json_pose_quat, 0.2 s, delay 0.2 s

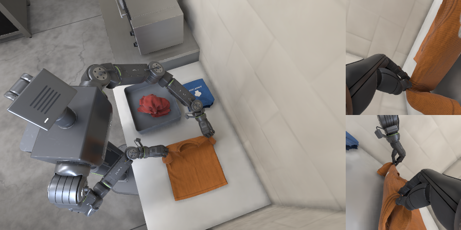R 336 26 114, 48 9 -87, 86 16 49, 0, tips 13 32 105, 18 45 106, 3 43 107, -11 40 103, -23 40 92. L 586 126 113, 46 -22 -86, -18 93 -33, 0, tips 16 -34 104, 19 -46 107, 4 -32 100, -10 -38 103, -23 -40 92. Base. Camera 448 -218 1208, -7 39 -92, 100 5 -5
{"right": {"position": [0.336, 0.026, 0.114], "rotation": [0.160, 0.617, 0.746, 0.193], "gripper": 0.000, "thumb": [0.013, 0.032, 0.105], "index": [0.018, 0.045, 0.106], "middle": [0.003, 0.043, 0.107], "ring": [-0.011, 0.040, 0.103], "little": [-0.023, 0.040, 0.092]}, "left": {"position": [0.586, 0.126, 0.113], "rotation": [0.223, -0.125, 0.956, -0.142], "gripper": 0.000, "thumb": [0.016, -0.034, 0.104], "index": [0.019, -0.046, 0.107], "middle": [0.004, -0.032, 0.100], "ring": [-0.010, -0.038, 0.103], "little": [-0.023, -0.040, 0.092]}, "base": [0.000, 0.000, 0.000]}

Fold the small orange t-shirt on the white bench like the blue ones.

{"right": {"position": [0.317, 0.072, 0.064], "rotation": [0.124, 0.630, 0.753, 0.147], "thumb": [0.021, 0.079, 0.068], "index": [0.014, 0.013, 0.087], "middle": [0.005, 0.027, 0.096], "ring": [-0.010, 0.039, 0.102], "little": [-0.023, 0.041, 0.092]}, "left": {"position": [0.567, 0.172, 0.062], "rotation": [0.234, -0.113, 0.961, -0.100], "thumb": [0.021, -0.077, 0.069], "index": [0.013, -0.013, 0.086], "middle": [0.005, -0.027, 0.096]}}
